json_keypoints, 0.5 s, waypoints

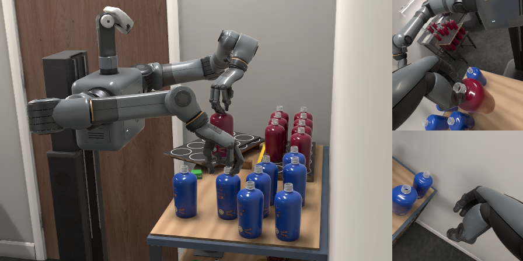R 520 -409 282, 0 0 -100, 100 0 0, 40, tips 17 18 124, 26 75 125, 6 75 124, -13 40 67. L 453 -16 349, 0 -2 -100, 55 83 -2, 15, tips 17 -30 123, 25 -65 124, 6 -59 124, -14 -43 57. Base. Camera 755 -1728 803, -22 93 -29, 98 22 -3
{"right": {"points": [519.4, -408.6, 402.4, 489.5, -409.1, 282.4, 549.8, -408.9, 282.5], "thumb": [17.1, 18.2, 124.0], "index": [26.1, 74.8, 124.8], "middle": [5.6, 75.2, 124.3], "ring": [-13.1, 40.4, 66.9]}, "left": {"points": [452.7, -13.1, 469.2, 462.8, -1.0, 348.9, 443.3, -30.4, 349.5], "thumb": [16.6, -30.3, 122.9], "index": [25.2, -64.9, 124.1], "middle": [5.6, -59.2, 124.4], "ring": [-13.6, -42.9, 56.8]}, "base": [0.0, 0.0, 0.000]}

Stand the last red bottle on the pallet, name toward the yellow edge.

{"right": {"points": [519.2, -408.6, 402.4, 489.2, -409.3, 282.3, 549.6, -409.1, 282.4], "thumb": [17.2, 18.0, 124.0], "index": [26.2, 75.0, 124.8], "middle": [5.6, 75.6, 124.6], "ring": [-13.1, 40.2, 67.4]}, "left": {"points": [542.1, 146.6, 402.6, 551.4, 151.0, 282.6, 532.3, 140.9, 282.6], "thumb": [18.3, -53.4, 114.8], "index": [24.2, -53.6, 120.7], "middle": [5.6, -47.0, 118.7], "ring": [-13.5, -43.0, 56.8]}}
